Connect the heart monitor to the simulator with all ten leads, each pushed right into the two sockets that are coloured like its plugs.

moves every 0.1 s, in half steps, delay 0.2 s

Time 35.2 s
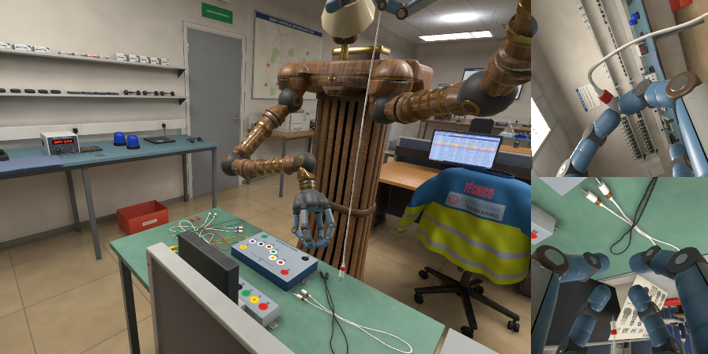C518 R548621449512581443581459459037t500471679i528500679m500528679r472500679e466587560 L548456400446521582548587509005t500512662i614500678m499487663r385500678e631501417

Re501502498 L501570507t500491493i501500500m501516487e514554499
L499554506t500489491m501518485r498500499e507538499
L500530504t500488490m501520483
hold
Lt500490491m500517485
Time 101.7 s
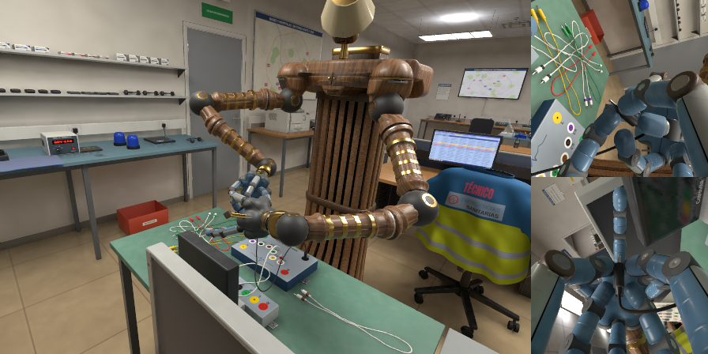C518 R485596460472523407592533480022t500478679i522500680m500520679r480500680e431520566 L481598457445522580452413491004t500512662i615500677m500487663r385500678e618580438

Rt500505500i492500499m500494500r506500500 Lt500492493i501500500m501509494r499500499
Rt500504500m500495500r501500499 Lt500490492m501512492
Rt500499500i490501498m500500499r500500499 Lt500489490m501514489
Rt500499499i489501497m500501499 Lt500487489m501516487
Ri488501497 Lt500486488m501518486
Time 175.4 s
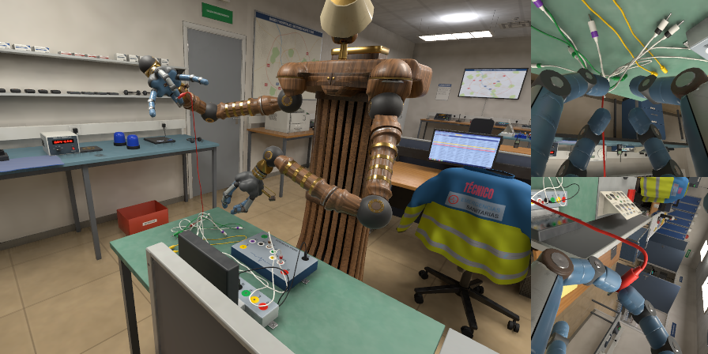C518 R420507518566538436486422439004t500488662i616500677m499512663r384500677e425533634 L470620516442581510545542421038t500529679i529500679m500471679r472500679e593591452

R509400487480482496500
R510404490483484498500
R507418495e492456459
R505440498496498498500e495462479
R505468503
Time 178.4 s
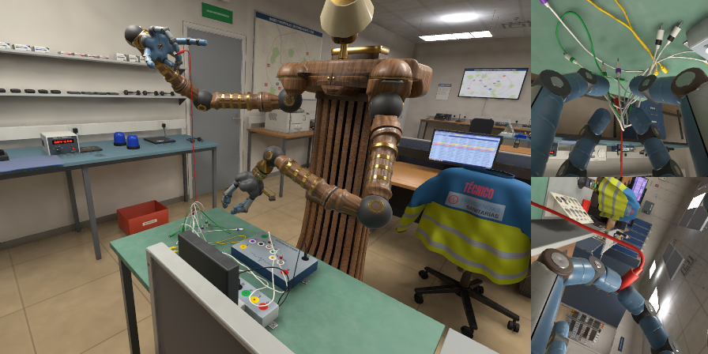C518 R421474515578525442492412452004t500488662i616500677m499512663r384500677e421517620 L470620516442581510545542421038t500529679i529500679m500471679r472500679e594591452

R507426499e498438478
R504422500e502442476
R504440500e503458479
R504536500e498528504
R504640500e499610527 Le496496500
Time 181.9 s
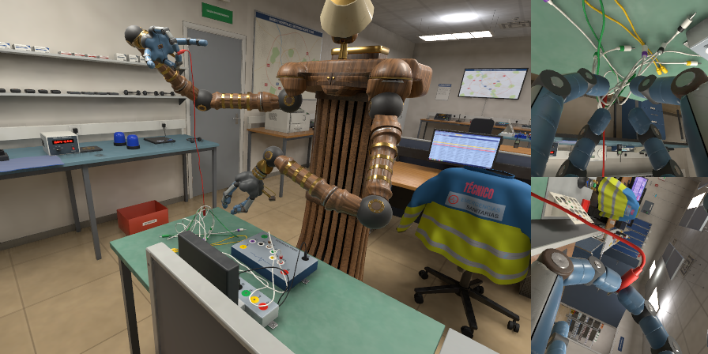C518 R422475515578525442492412452004t500488662i616500677m499512663r384500677e421518621 L470620516442581510545542421038t500529679i529500679m500471679r472500679e594591453

hold
hold
hold
hold
hold
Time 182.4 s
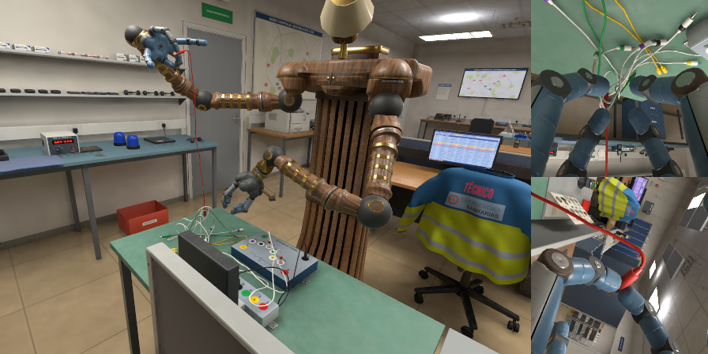C518 R422475515578525442492412452004t500488662i616500677m499512663r384500677e421518621 L470620516442581510545542421038t500529679i529500679m500471679r472500679e594591453

R504474500
R504450500
R506434501
R506426501e500444479
R504422500e501436478
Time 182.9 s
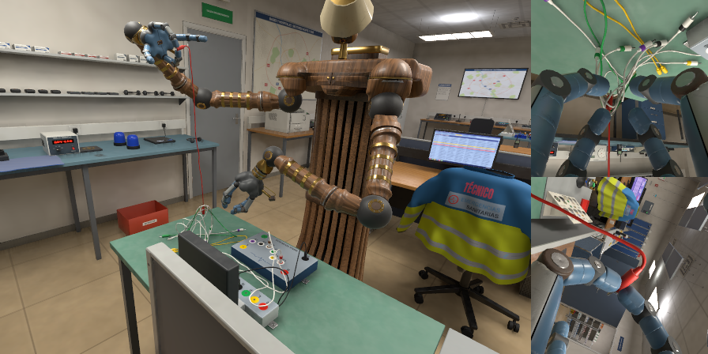C518 R421468515578525442492413452004t500488662i616500677m499512663r384500677e421513618 L470620516442581510545542421038t500529679i529500679m500471679r472500679e594591453

R504440500e501452478
R504536500e498528504
R504642500e498608529
R499668502e504632530
R501602503e504574514
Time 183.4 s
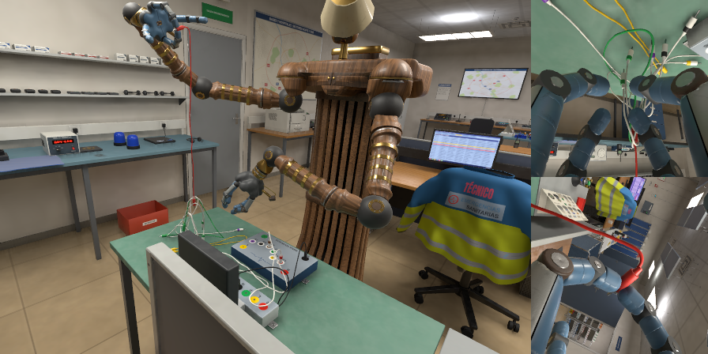C518 R422464515578526442493413452004t500489662i616500677m499512663r384500677e421514619 L470620516442581510545542421038t500529679i529500679m500471679r472500679e593592453

R506508501
R510400499
R511328497e494368453
R510338499e501370457
R506412501
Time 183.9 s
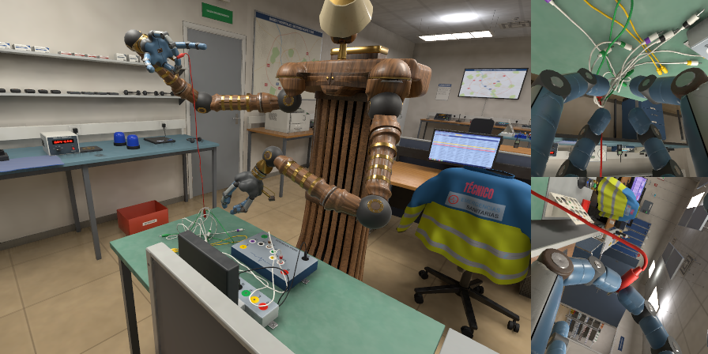C518 R421468515578524442492412453004t500488662i616500677m499512663r384500677e421510617 L470620516442581510545542421038t500529679i529500679m500471679r472500679e594591453

R501512503
R496612503e495590522
R497674501e501634537
R502648501e505610525
R506572501
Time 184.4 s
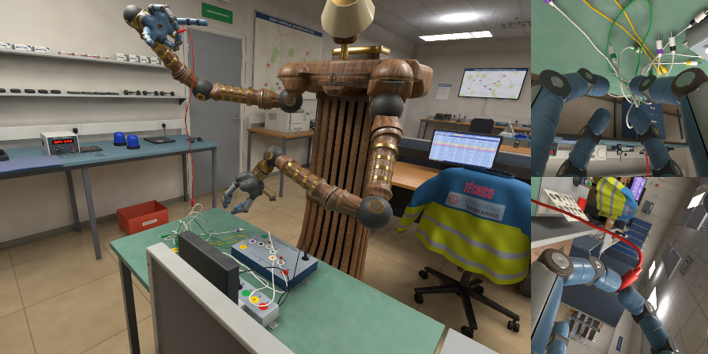C518 R422468515578525442493413452004t500488662i616500677m499512663r384500677e421517620 L470620516442581510545542421038t500529679i529500679m500471679r472500679e593592453

R510470499
R510372499e490404467
R507318499e496358452
R509360500e501388460
R506440501 Le494496494
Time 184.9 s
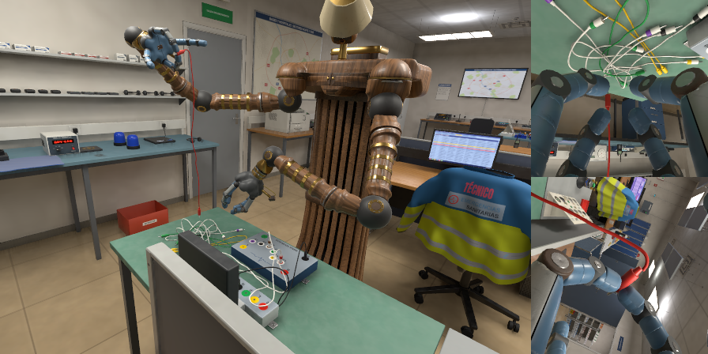C518 R421465515578525442492412452004t500488662i616500677m499512663r384500677e421507617 L470620516442581510545542421038t500529679i529500679m500471679r472500679e594591453

R499510502
R497550501
R502572501e497558514
R506578501e498560517
R507570499e500554509
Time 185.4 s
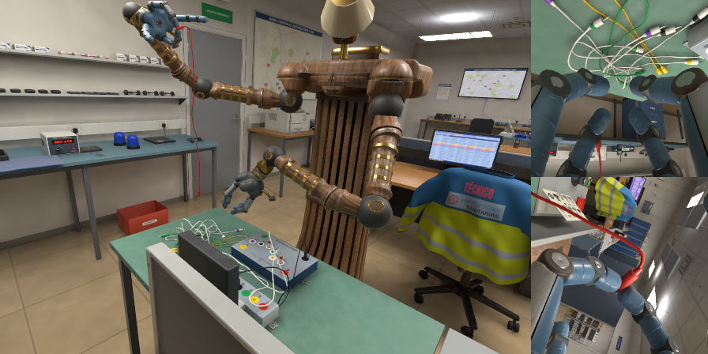C518 R421459515578525442493412452004t500489662i616500677m499512663r384500677e421508617 L470620516442581510545542421038t500529679i529500679m500471679r472500679e593591452

R507558499e502546505
R504538500e501524503
Re500508496
hold
R506498501
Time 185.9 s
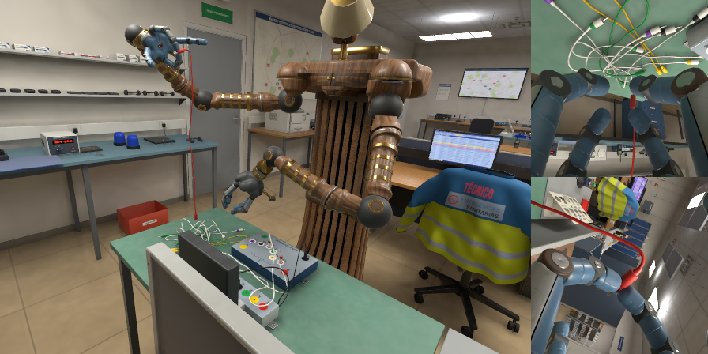C518 R421475515578524442492412453004t500489662i616500677m499512663r384500677e421519620 L470620516442581510545542421038t500529679i529500679m500471679r472500679e593591452

hold
hold
hold
hold
hold
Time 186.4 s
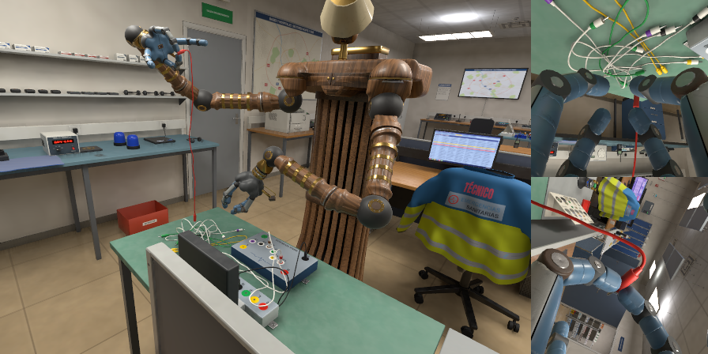C518 R422475515578525442492412452004t500489662i616500677m499512663r384500677e421519620 L470620516442581510545542421038t500529679i529500679m500471679r472500679e593591452

hold
hold
hold
hold
hold
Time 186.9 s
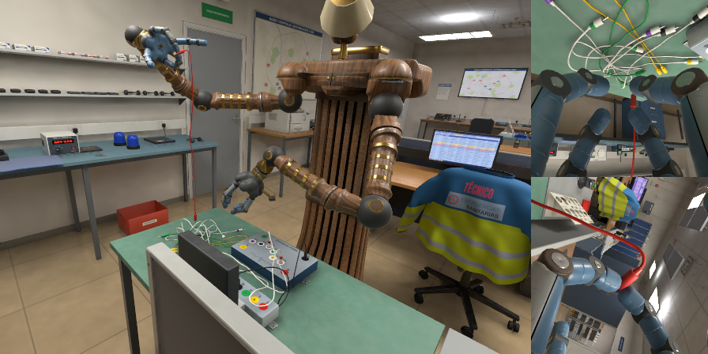C518 R422475515578525442492412452004t500489662i616500677m499512663r384500677e421519620 L470620516442581510545542421038t500529679i529500679m500471679r472500679e593591452

hold
hold
hold
hold
hold
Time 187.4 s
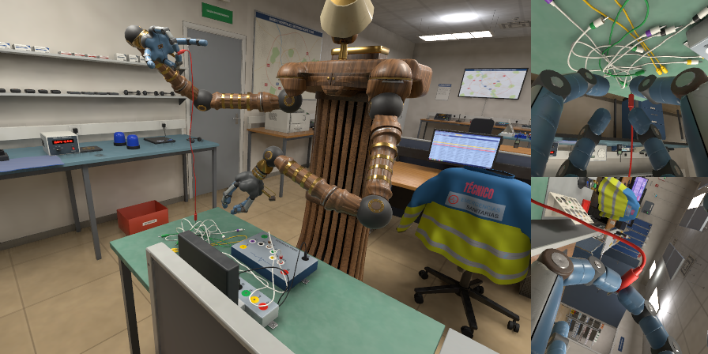C518 R422475515578525442492412452004t500489662i616500677m499512663r384500677e421519620 L470620516442581510545542421038t500529679i529500679m500471679r472500679e593591452

hold
hold
hold
Ri499500500m501476479
hold
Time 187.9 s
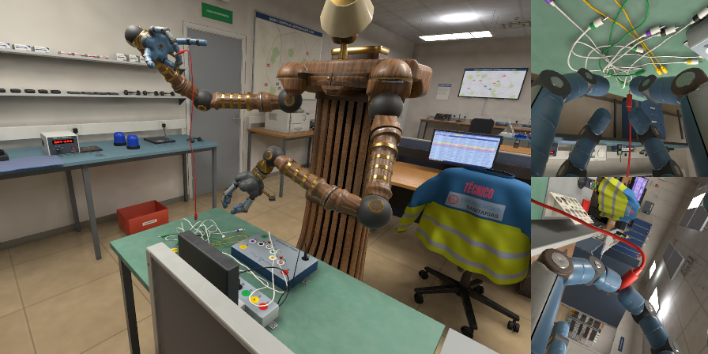C518 R422475515578525442492412452004t500489662i616500677m499512663r384500677e421519620 L470620516442581510545542421038t500529679i529500679m500471679r472500679e593591452

hold
hold
hold
hold
hold
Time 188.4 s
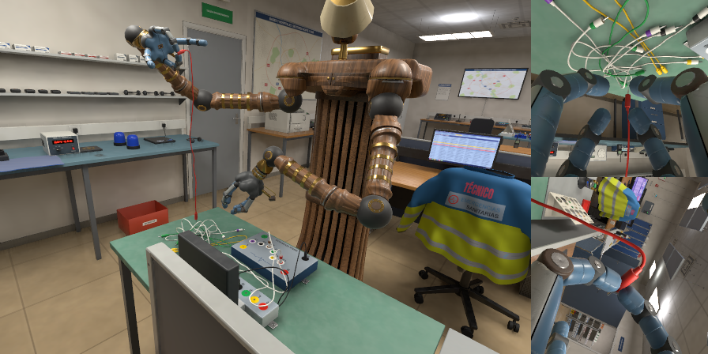C518 R422475515578525442492412452004t500488663i615500677m499512663r384500677e421519620 L470620516442581510545542421038t500529679i529500679m500471679r472500679e593591452

hold
hold
hold
hold
hold
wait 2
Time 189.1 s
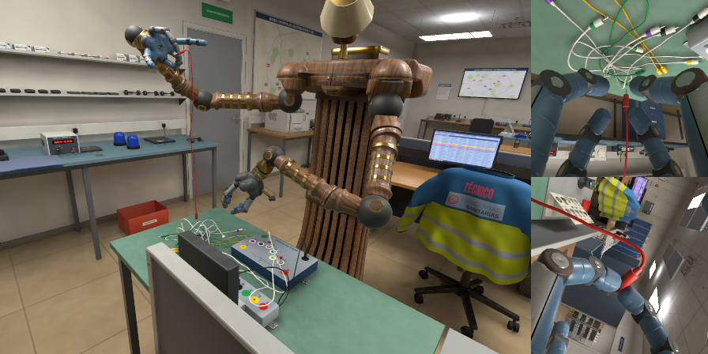C518 R422475515578525442492412452004t500488663i615500677m499512663r384500677e421519620 L470620516442581510545542421038t500529679i529500679m500471679r472500679e593591452

hold
hold
hold
hold
hold
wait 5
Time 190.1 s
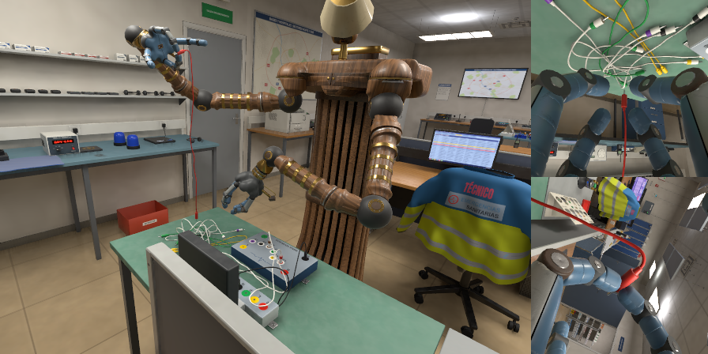C518 R422475515578525442492412452004t500488663i615500677m499512663r384500677e421519620 L470620516442581510545542421038t500529679i529500679m500471679r472500679e593591452

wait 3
L492508511499490502500t500502500i502500500m500498500r498500500
L479520523499480502500
L472528535500474500500
L469530536500470500500
L467530536499468502500
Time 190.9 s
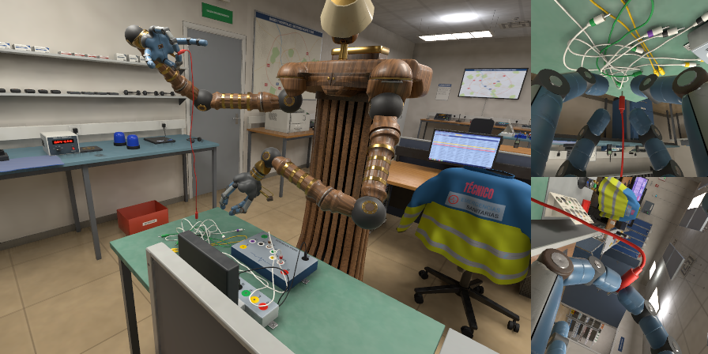C518 R422475515578525442493412452004t500488663i615500677m499512663r384500677e421519620 L466624520441581503554542427041t500531679i530500679m500470679r470500679e588595459

L466528534499468502500
L461524526499468502500
L456522517499468502500
L457514508499472502500e443492537
L462506500499476502500
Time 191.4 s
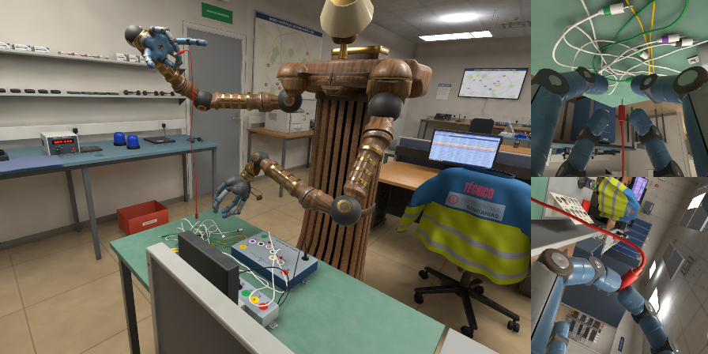C518 R422475515578525442493412452004t500488663i615500677m499512663r384500677e421519620 L454632527443581485573541446042t500531679i531500679m500469679r470500679e574600474

L478498495499486502500
hold
hold
hold
hold
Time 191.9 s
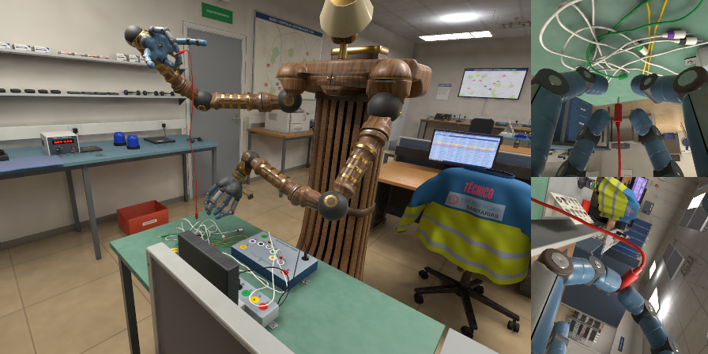C518 R422475515578525442493412452004t500488663i615500677m499512663r384500677e421519620 L449633526445581479579541454042t500531679i531500679m500469679r470500679e568598478

hold
L502500501
hold
hold
hold
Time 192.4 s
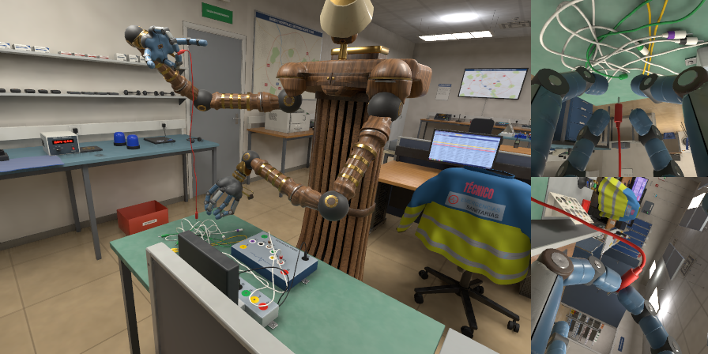C518 R422475515578525442492412452004t500488663i615500677m499512663r384500677e421519620 L449633526445581479579541454042t500531679i531500679m500469679r470500679e568598478

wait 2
L481500494
L459500487
L447500480
L443498478t500497500i497500500m500503500r503500500
L451496480t500495500i495500500m500505500r505500500
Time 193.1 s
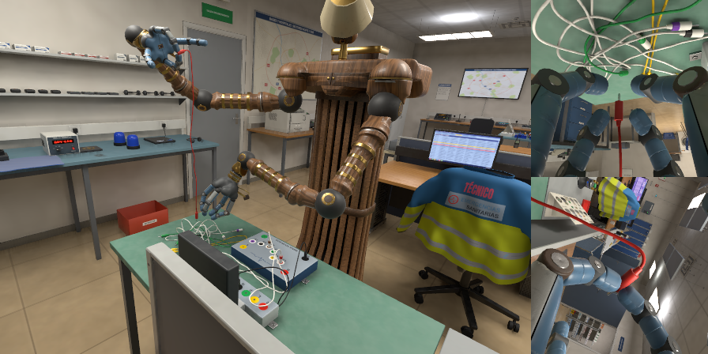C518 R422475515578525442493412452004t500488663i615500677m499512663r384500677e421519620 L441633524445581478579541455042t500531679i531500679m500469679r470500679e563595478

L466496486i495500500m500505500
L485496494t500495500i494500500m500506500r505500500
Lt500495500i494500500m500506500r505500500
L503498499499500502500t500495500i494500500m500506500r505500500
Lt500495500i494500500m500506500r506500500
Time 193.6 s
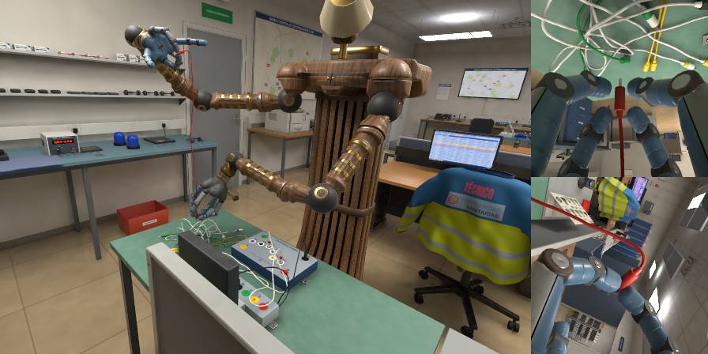C518 R422475515578525442493412452004t500488663i615500677m499512663r384500677e421519620 L433633521445581479579541454028t500524679i524500679m500476679r476500679e558592479

Lt500495500i494500499m500506499r506500499
Lt500495500i494500499m500506499r506500499
Lt500495500i494500500m500506500r506500500
Lt500495500i495500500m500505500
L504498500t500495500i495500500m500505500r505500500
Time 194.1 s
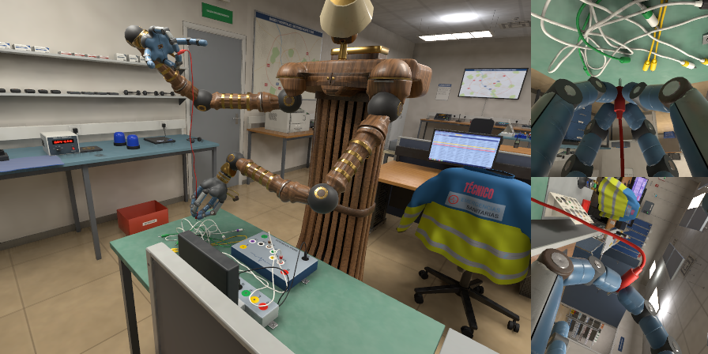C518 R422475515578525442492412452004t500488663i615500677m499512663r384500677e421519620 L433633520445581478579541454013t500517679i516500679m500484679r484500679e558592479

Lt500496497i493500496m500507496r507500496
Lt500487491i480500487m500520487r520500487
Lt500479485i468500476m500532476r531500477
Lt500476484i465500474m500534475r534499475
Li466500475m500532476r533499476
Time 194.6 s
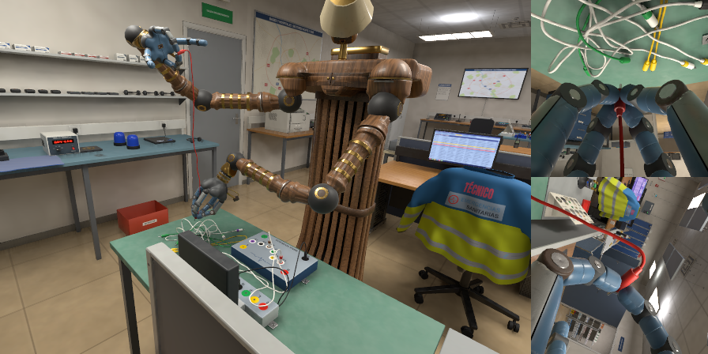C518 R422475515578525442493412452004t500488663i615500677m499512663r384500677e421519620 L433633520445581478579541454006t500514678i513500678m500488678r487501678e558592479

R505504498 L506498497r532499476
R516534488 L528494481500504496500i467501475e517498477
R526568478 L554490463501510494500e541504458
R530586473 L573488446502514492500
R532590474e510566503 L583488440501516489500
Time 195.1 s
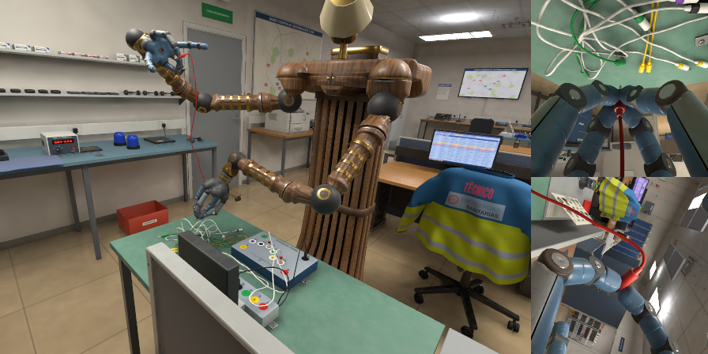C518 R424483513578525442493412452004t500488663i615500677m499512663r384500677e422525621 L438632517446582480578540452005t500513678i513500678m500488678r488501678e563593474

R531590476e512562504 L586486438500518487500
R530588478e513562498 L588486439500518487500
R529590475e515562494 L588488439500516487500
R530590473e515558492 L587488436501516485500
R530590473e517556493 L587486436503518486500
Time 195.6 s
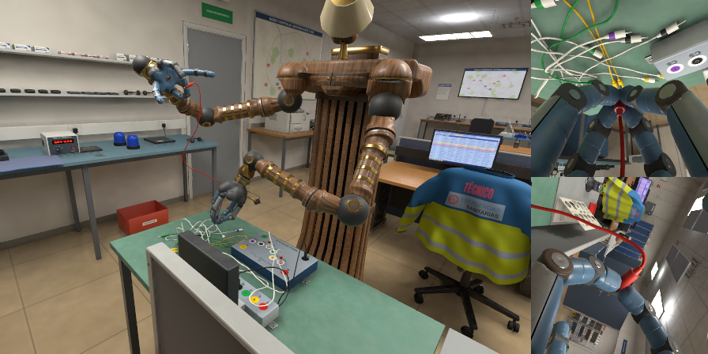C518 R431508505578524442492412453004t500488663i615500677m499512663r384500677e426543622 L461629500452587489573533440005t500513678i513500678m500488678r488501678e584595461

R530590473e520556493 L587486436502518488500m500533475
R529590475e521556491 L588488439500516487500
R531588476e521552491 L588488439501516485500
R529588475e521550491 L586486438501518485500
R529588475e523550487 L587486436501518485500
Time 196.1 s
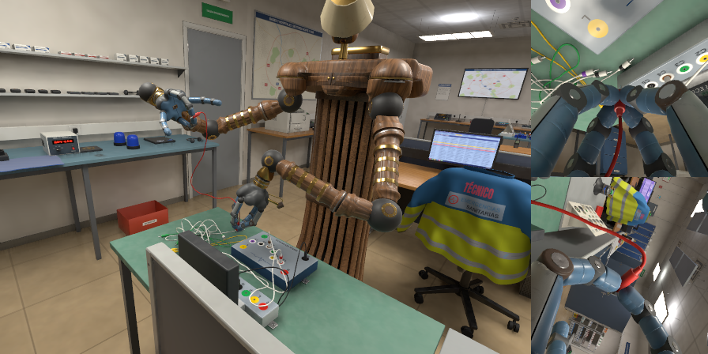C518 R439533498578524442492412453004t500488663i615500677m499512663r384500677e431559621 L485626484460592497566526429005t500513678i513500678m500488678r488501678e606593451

R529590475e525548488 L589488437501518485500
R530590473e526544487 L589488437500518487500
R530588473e526544487 L588490439502518488500
R531590476e525542484 L588494439503516486500
R529590475e526540485 L583514440502514488500
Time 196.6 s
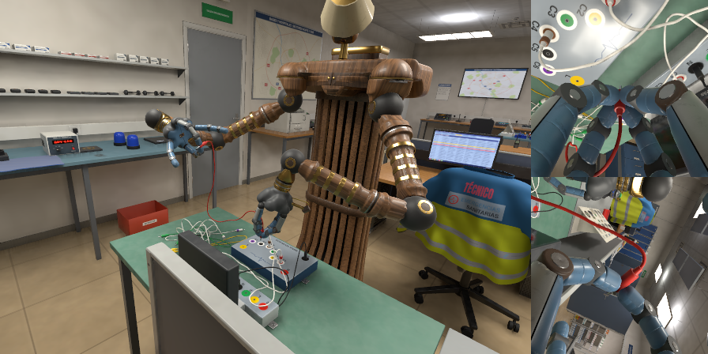C518 R447558491578524442492412453004t500488663i615500677m499512663r384500677e439573619 L508623467471596503556520419005t500513678i513500678m500488678r488501678e627585443

R529588475e526538482 L573538449501512489500
R529582477e523534483 L553564465499508493500
R524570481 L531578480
R515540490 L513572493
L504554500
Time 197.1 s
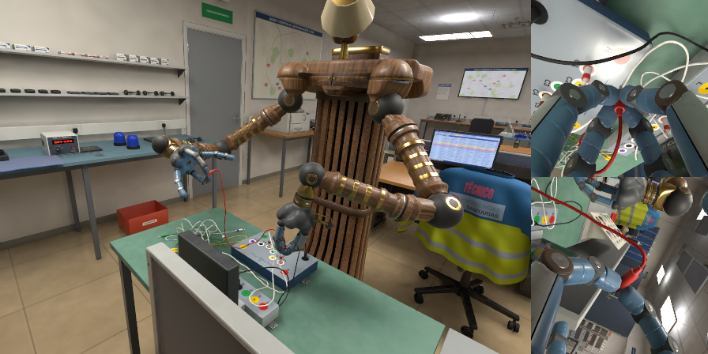C518 R454581484578524443492412452004t500488663i615500677m499512663r384500677e446584616 L525636455478597506550517415005t500513678i513500678m500488678r488501678e643585445

R499498502 L504528502500500500500
hold
hold
hold
hold
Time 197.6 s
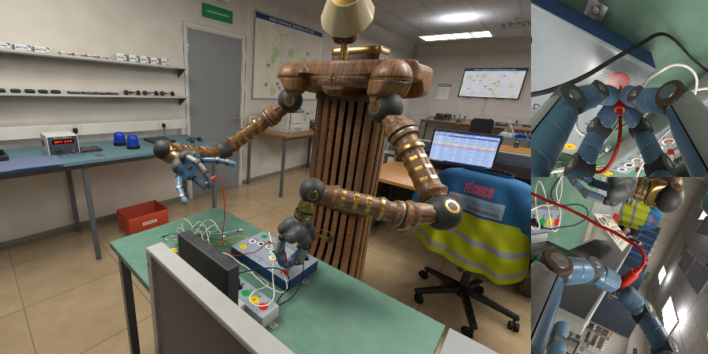C518 R454583484578525442493412452004t500488663i615500677m499512663r384500677e447584615 L525644455478597506550517415005t500513678i513500678m500488678r488501678e644587447

hold
R501498503 L499498502
R498498504
hold
hold
hold
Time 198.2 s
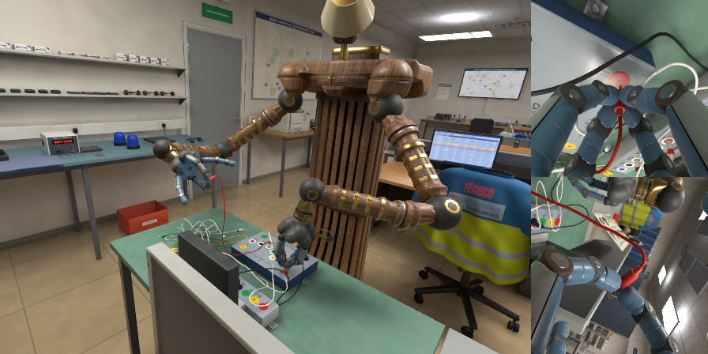C518 R454583484578525442493412452004t500488663i615500677m499512663r384500677e447584616 L525644455478597506550517415005t500513678i513500678m500488678r488501678e644587447

L501504503500500496500
L500510504502500492500
L501510503501502494500
L502510501
L502508501501500498500
L502508501
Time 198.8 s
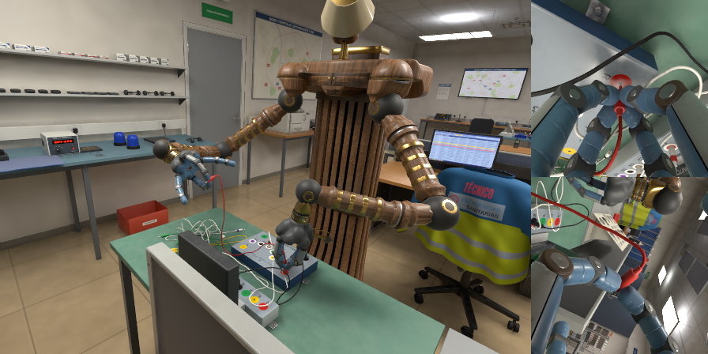C518 R453583484578525442493413452004t500488663i615500677m499512663r384500677e447584616 L525646456482598507550515415005t500513678i513500678m500488678r488501678e641587446

L502510501
L502514501
L502516501
L502518501
L502522501
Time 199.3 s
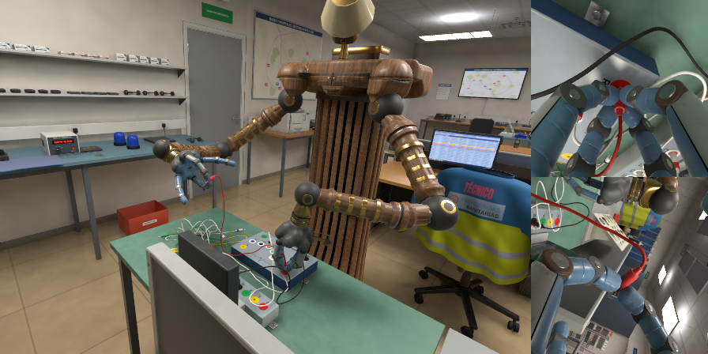C518 R454583484578525442493412452004t500488663i615500677m499512663r384500677e447584616 L525648456483598508550515415005t500513678i513500678m500488678r488501678e641587447

L504524502
hold
L501516503500500500500
hold
hold
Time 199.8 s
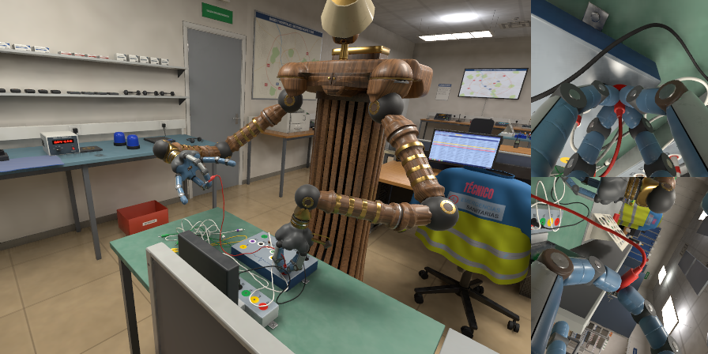C518 R454583484578525442493412452004t500488663i615500677m499512663r384500677e447584615 L525650456482598507550515415005t500513678i512499678m500488678r488501677e641588447

hold
hold
hold
hold
R505502498
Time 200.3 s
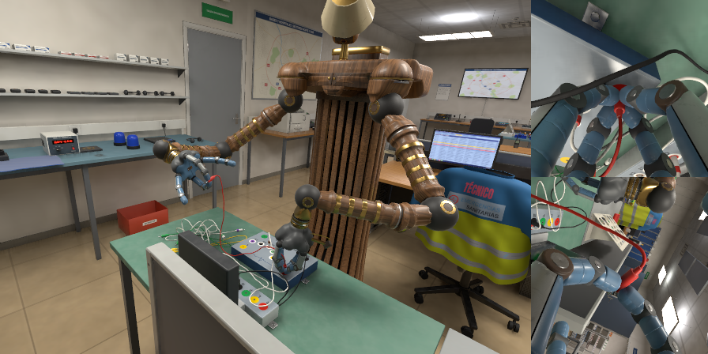C518 R454583484578525442493412452004t500488663i615500677m499512663r384500677e447584615 L525650456482598507550515415005t500513678i512499678m500488678r488501677e641588447

R521522482 L502514501t500481487i471501479m500528479r528499480
R541544463 L502512501t500493495i487501491m500512491r512499491
R554554450e517520468 L501510503t500506500i505501499m500495499r495499499
R560554444e516518466 L501508503t500510502i510501501m500490502r490500502
R562542445e517516461 L503504504t500511502i511501501m500488502r489500502
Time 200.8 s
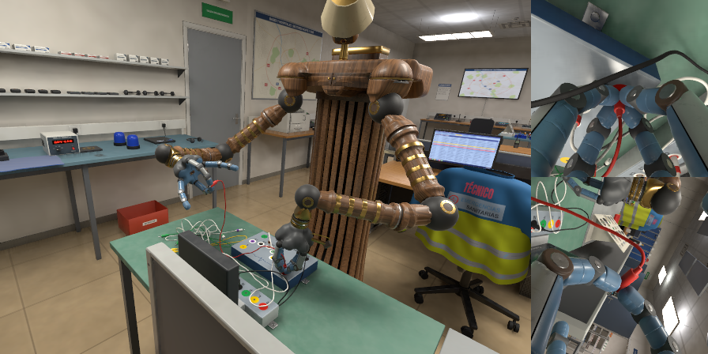C518 R459590479578525443493412452004t500488663i615500677m499512663r384500677e450588611 L525650456482598507550515415006t500513677i513499678m500487677r487500677e641588447

R557526449e515512465 L503496504i510500503m500490503r490500503
R536512472 L501482503t500509503i507500502m500496501r496500501
R513502493 L499464502t500510503i504500501m500496501r497500501
L495442504497500496500t500509501i507500500m500491500r493500500
L492424507498500492500t500506500m500492500
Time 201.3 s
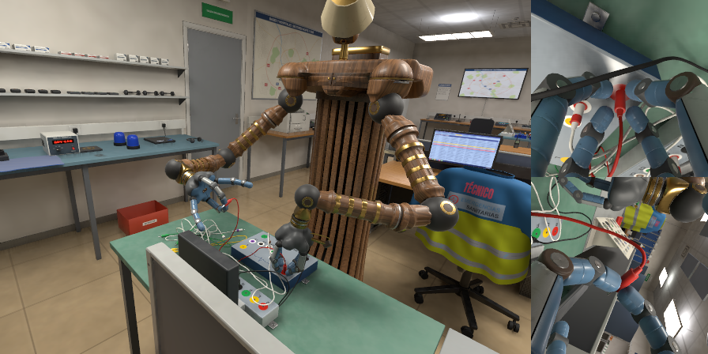C518 R472598466578525443493413452004t500488663i615500677m499512663r384500677e453591605 L525648456483598508550515415030t500525679i525500679m500476679r476500679e641587446

L488412509496500486500t500502499r494500500
L485406510492500482500
L474406513492500482500e402440449
L467412519492500485500t500497500i498500500m500503500r502500500e401438456
L469436520487504500500t500496498i494500497m500506497r506500497e441444466
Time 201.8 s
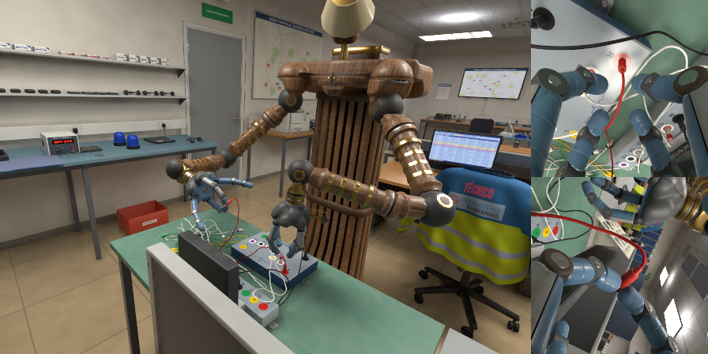C518 R472598466578525442493413452004t500488663i615500677m499512663r384500677e453591605 L522626457493600503551506414044t500532679i531500679m500468679r469500679e624575435

L474462518482510517500t500498500i498500500m500503500r503500500e487452473
L482474517479512527500t500496499i494500498m500506498r506500498e514470483
L484476516479512530500t500493497i489500496m500511496r510500496
L481476515479512530500t500500501i501500501m500499501r499500501
L479476514480512528500t500503501
